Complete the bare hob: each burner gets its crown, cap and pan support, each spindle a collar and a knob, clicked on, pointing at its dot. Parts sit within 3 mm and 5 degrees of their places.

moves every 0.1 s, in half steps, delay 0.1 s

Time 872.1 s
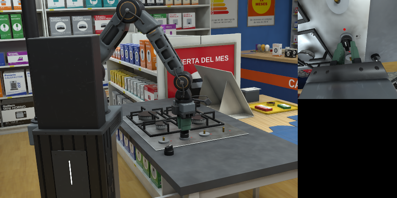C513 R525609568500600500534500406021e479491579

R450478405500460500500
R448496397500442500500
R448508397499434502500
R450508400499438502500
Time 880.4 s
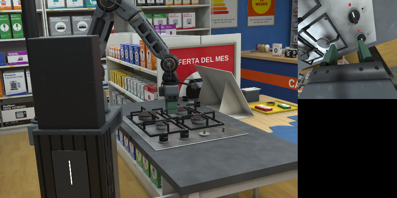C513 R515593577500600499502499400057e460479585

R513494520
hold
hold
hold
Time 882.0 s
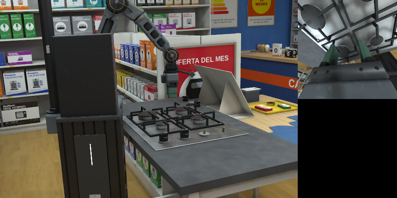C513 R519591638500600500508500400057e461480632

hold
hold
hold
hold
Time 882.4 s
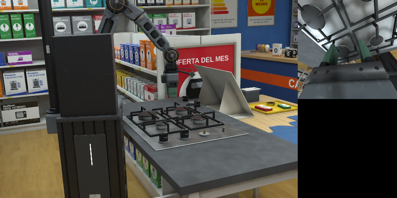C513 R519591637500600500508500400057e462480633

hold
hold
R509504521
R520510547
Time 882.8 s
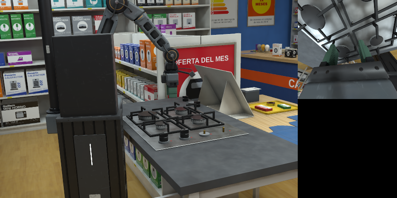C513 R519591637500600500508500400057e462480633

R533520580500496500500
R543526603
R548528616500496500500
R551528620500494500500
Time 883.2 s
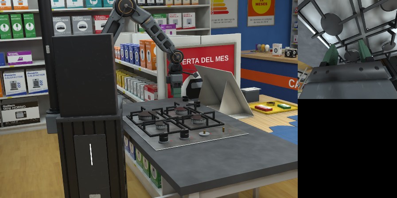C513 R526596655499600500509500400057e469484639

R550528621501494498500
R550528621503494499500
R550528623503494499500
R550528623501492498500
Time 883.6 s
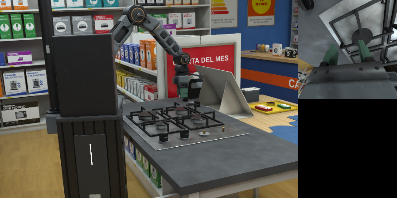C513 R537601680499600500514500401057e479494652

R550528621501494498500
R551528620502494501500
R550528617502494501500
R546526611
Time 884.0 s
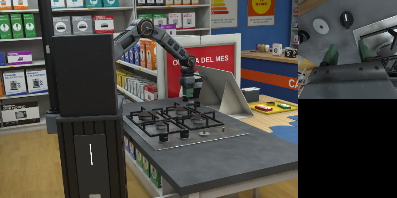C513 R548607705499600500518500402057e487509665

R535520585501498498500
R524514559
R514506529
hold
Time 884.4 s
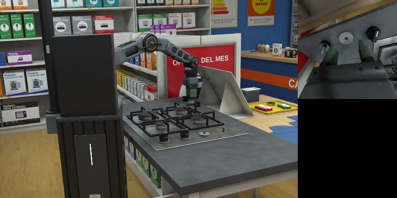C513 R554611722499600499520500402057e492528675

R502498501
hold
R500502500
R501516498
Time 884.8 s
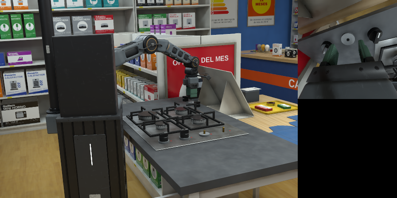C513 R555611722500600500520500402057e492530676

R499528497
R499540497
R498542499
R500534500
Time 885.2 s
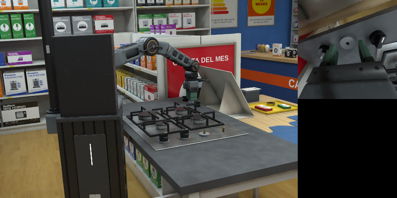C513 R554619722500600500520500402057e493534676

R500526500
hold
R500504500
hold
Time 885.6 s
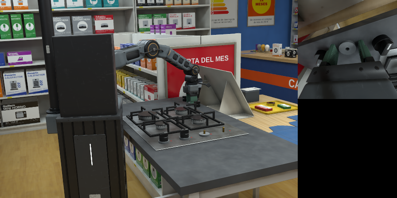C513 R555622722500600500520500402057e493536676

R500500500500498500473
hold
hold
hold
hold
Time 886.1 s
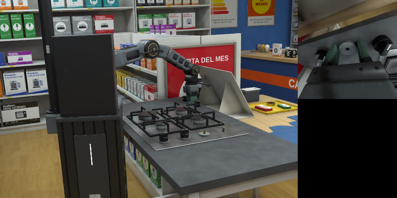C513 R555622722500600500521500402046e493536676

hold
hold
hold
R501480498
R501458492
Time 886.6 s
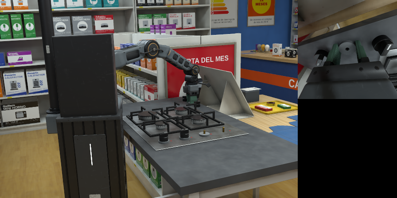C513 R554622722500600500521500402042e493536676

R503434465
R507428434500502500500
R512444401
R513472380
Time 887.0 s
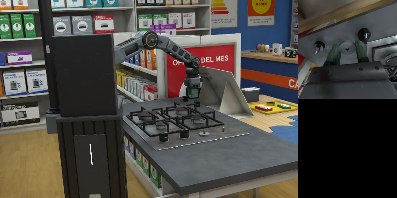C513 R556608709500600500520500402042e492520669

R514490368
R514496368500502500500
R514498368
R514498368498502499500
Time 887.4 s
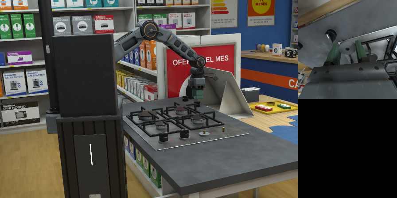C513 R559606682500600501519501402042e493510655

R514498368497502501500
R514498368499504502500
R516498369
R516496369498502499500
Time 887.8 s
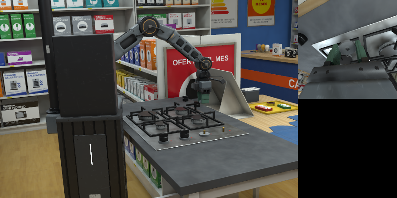C513 R562606657500600501517501401042e494507645

R514498368498502499500
R514498368
R513498370500504500500
R513498370
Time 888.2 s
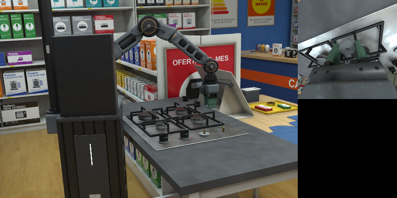C513 R565606629500600501516501401042e496507632

R513498370498502499500
R513498370498502499500
R512498373
R512498380
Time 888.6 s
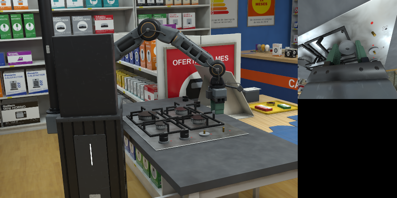C513 R568605602500600500514500401042e497510618

R509498407
R507498438500502500500
R503500471
R502500490
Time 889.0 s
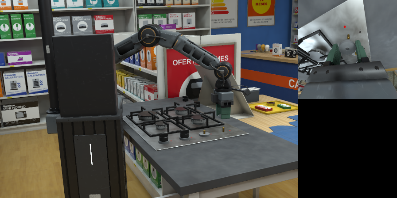C513 R570605584500600501513501401042e498517608

hold
hold
R499516504
R499534504
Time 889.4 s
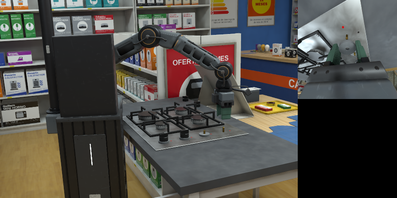C513 R570605584500600500513500401042e498517608

R499546504
R500548500498500499500
R500542500
R500536500
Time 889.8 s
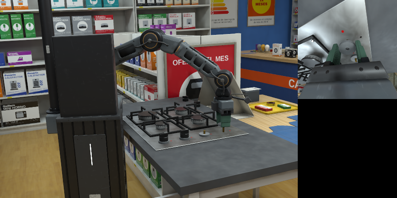C513 R569615584500600500513500401042e500521608

R499530502
R499526502
R500516500
hold
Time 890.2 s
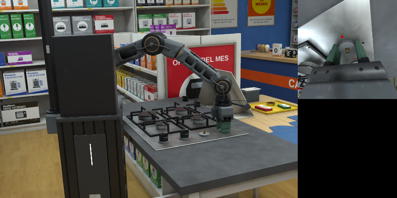C513 R569621584500600500513500401042e502525607

hold
R500500500500500500510
R500500500500500500509
hold
hold
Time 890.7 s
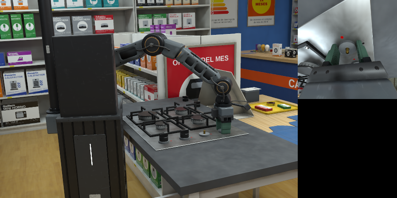C513 R569621584500600500513500401052e502526607

hold
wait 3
R499480502
R500458506
R498434527
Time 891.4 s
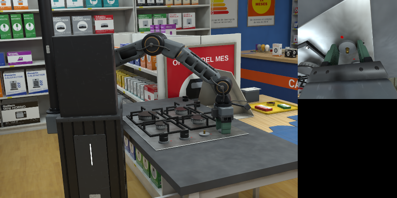C513 R569620584500600500513500401051e501525607

R496424554500500500475
R493438588
R491468613499502502500
R491492626501504503500
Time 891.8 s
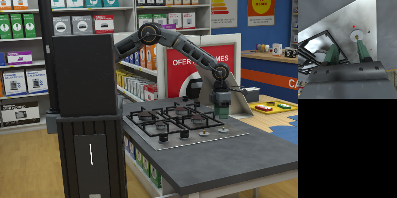C513 R569606595501600500513500401051e498513614

R490500627502506501500
R488504627
R489502629500504500500
R489504629500506500500
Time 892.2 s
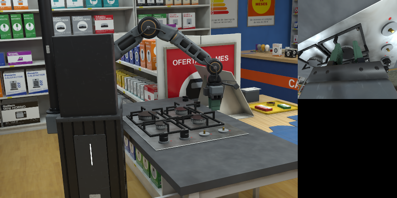C513 R566605625500600500509500400026e496507630

R490504627502506501500
R490502627502506501500
R490502627500506500500
R489502629500504500500
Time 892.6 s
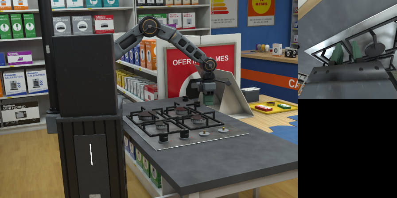C513 R564606652500600500505500400026e495508643

R487504628502504501500
R488504627502504501500
R491504626500504500500
R490504623500504500500
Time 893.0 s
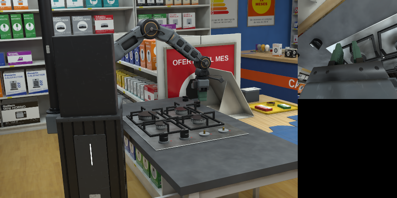C513 R562606676500600500502500400026e495511653

R490502617503504499500
R492502590
R493502560
R497502529500500500500
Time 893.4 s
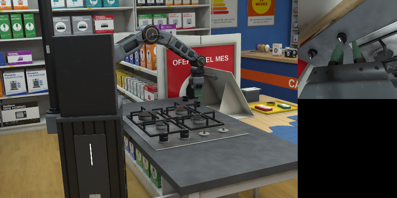C513 R560607699500600500499500400026e494518664

hold
hold
hold
hold
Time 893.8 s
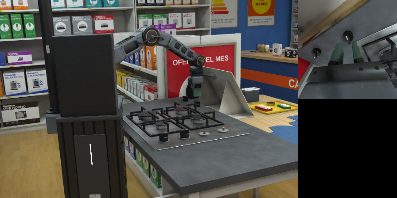C513 R559607703500600500499500400026e494519666

R501512498500484500500
R501528498500470500500
R501540498500476500500
R501542498500488500500
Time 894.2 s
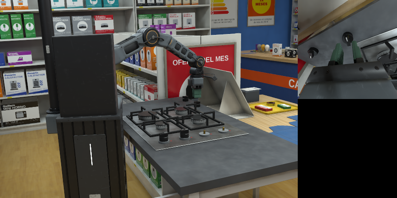C513 R559610703500600500510500401026e494521666

R501536498
R500526500500500500473
R500514500
hold
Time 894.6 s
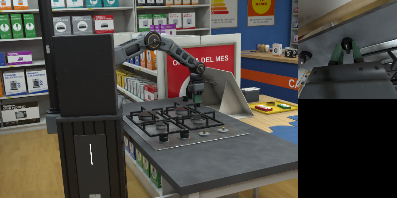C513 R559617703500600500515500401026e496525667

R500500500
hold
hold
hold
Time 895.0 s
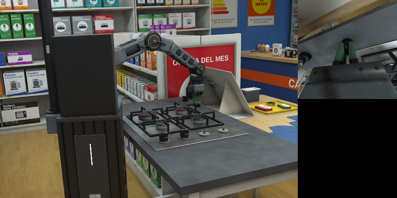C513 R559618703500600500515500401011e496525667

hold
R500482500
R500460496
R498432478
R494420455
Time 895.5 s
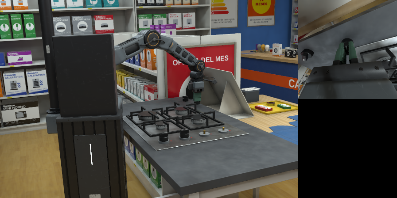C513 R559610701500600500515500401011e494520665

R493430422500498500500
R490458397500496500500
R489484382499496502500
R491496378499496502500
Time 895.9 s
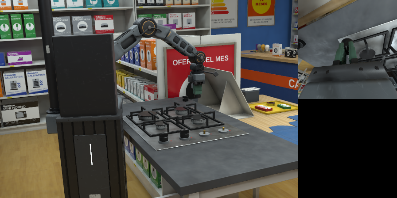C513 R558600684500600501517500401011e491508657

R490500375500494500500
R490500375500494500500
R489502377498494499500
R490502375497494501500
